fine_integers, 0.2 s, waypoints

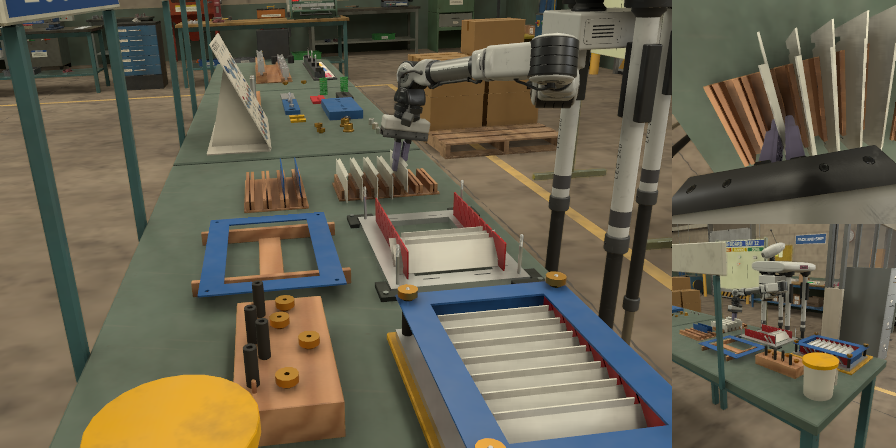R 637 16 58, 17 0 -99, 99 0 17, 6. Base. Camera 960 1506 488, -10 -93 -36, -99 12 -3
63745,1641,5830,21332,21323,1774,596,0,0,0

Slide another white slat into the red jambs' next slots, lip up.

63811,1765,10430,21323,21325,1785,0,18,-3,0
